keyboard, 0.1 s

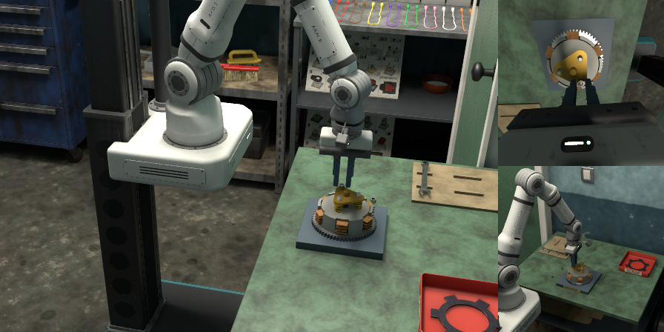R 214 771 1310, -1 100 1, -99 -1 17, 16. Base. Camera 890, 0 49 87, 100 -1 0

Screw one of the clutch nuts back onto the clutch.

> f1
